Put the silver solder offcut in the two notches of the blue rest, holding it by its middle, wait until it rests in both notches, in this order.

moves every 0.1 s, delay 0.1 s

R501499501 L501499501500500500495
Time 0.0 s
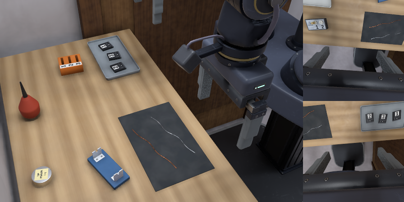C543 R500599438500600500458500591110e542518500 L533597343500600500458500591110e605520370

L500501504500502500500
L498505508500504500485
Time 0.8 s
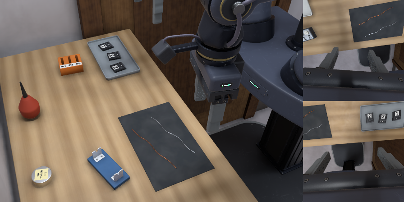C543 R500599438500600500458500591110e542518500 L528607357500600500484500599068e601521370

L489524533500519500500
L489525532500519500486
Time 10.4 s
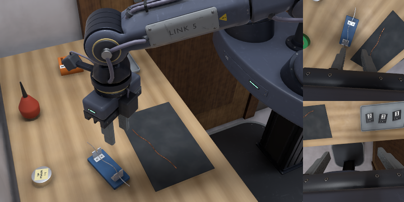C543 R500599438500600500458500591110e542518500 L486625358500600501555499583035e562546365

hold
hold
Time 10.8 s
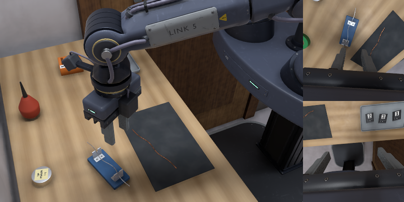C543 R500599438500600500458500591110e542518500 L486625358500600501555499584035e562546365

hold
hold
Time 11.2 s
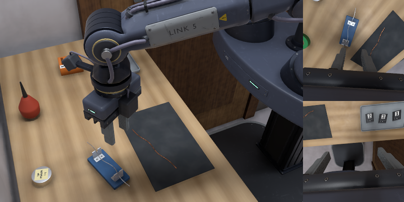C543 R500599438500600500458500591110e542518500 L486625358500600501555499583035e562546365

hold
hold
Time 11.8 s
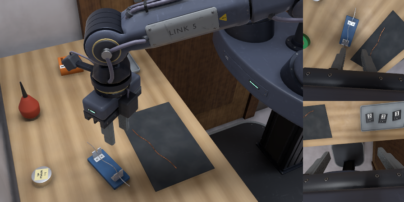C543 R500599438500600500458500591110e542518500 L486625358500600501555499583035e562546365

hold
hold
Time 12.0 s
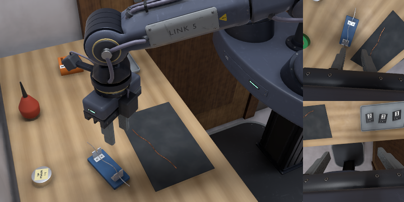C543 R500599438500600500458500591110e542518500 L486625358500600501555499584035e562546365

hold
hold
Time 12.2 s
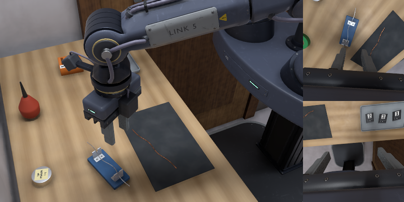C543 R500599438500600500458500591110e542518500 L486625358500600501555499583035e562546365

done
